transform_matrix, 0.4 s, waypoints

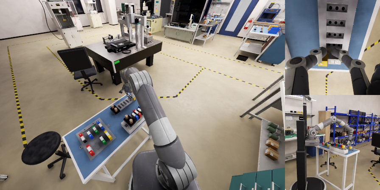R 722 184 70, 0 -1 -100, 78 63 0, 10, tips 0 -27 176, 30 125 157, 0 7 178, -30 125 157. Base. Camera 20 145 808, 69 -10 -72, -14 -99 0
matrix: -0.626 0.780 0.000 0.722 0.780 0.626 -0.007 0.184 -0.005 -0.004 -1.000 0.070; gripper: 0.010; thumb: 0.000 -0.027 0.176; index: 0.030 0.125 0.157; middle: 0.000 0.007 0.178; ring: -0.030 0.125 0.157
base: 0.000 0.000 0.000

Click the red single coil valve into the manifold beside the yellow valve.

gripper: 0.003; thumb: 0.000 -0.019 0.176; index: 0.030 0.124 0.156; middle: 0.000 0.006 0.178
